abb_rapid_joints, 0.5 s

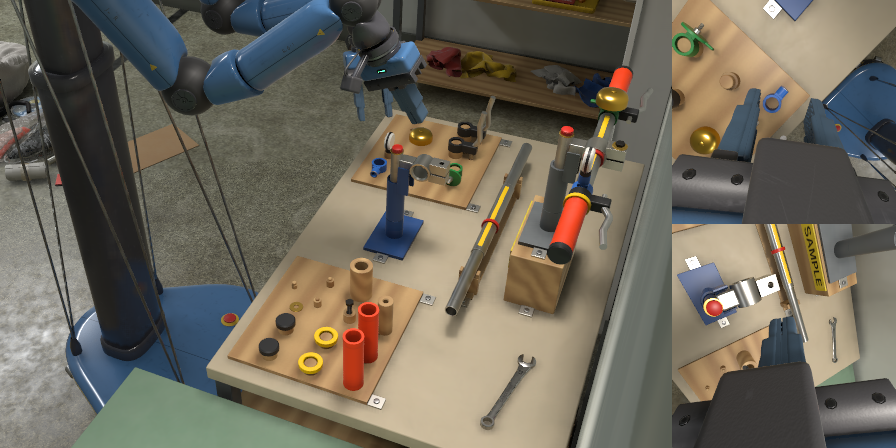R joints -18 27 100 0 -99 -67, 632 -36 300, 46 14 -88, 89 -12 44, 0. L joints 0 0 112 16 -97 -53, 482 152 156, 24 -28 -93, -84 -55 -6, 44. Torso joints 834. Base. Camera 1016 -1218 1088, -32 70 -64, 91 40 -1
T_ROB_R: MoveAbsJ [-18.3,27.1,100.1,-0.4,-98.5,-67.1], vmax, fine, tool0;
T_ROB_R: g_MoveTo 0.0;
T_ROB_L: MoveAbsJ [-0.3,0.4,111.8,16.1,-97.1,-53.1], vmax, fine, tool0;
T_ROB_L: g_MoveTo 43.9;
Set_torso [834.1];
Set_base [0.0,0.0,0.0];

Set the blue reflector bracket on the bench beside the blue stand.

T_ROB_R: MoveAbsJ [-17.2,25.2,103.8,-0.1,-94.9,-67.2], vmax, fine, tool0;
T_ROB_R: g_MoveTo 5.0;
T_ROB_L: MoveAbsJ [-5.7,7.4,88.8,1.0,-95.2,-65.2], vmax, fine, tool0;
Set_base [-0.1,0.1,0.0];
